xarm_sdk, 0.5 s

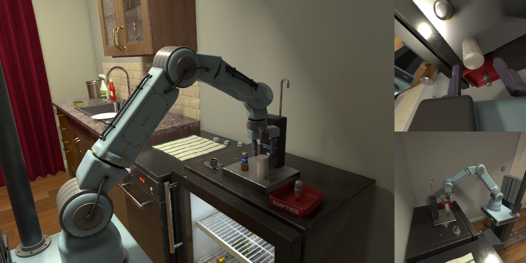R 631 -30 132, 0 0 -100, 93 -36 0, 56. Base. Camera -49 -628 474, 56 78 -28, 80 -59 -4
arm.set_servo_cartesian([631.1, -29.5, 131.7, 179.9, 0.2, 68.9])
arm.set_gripper_position(666)
base.move(0.0, 0.0, 0.0)

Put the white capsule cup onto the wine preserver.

arm.set_servo_cartesian([635.9, -29.4, 86.4, 180.1, 0.4, 68.9])
arm.set_gripper_position(597)
base.move(0.1, 0.0, 0.0)
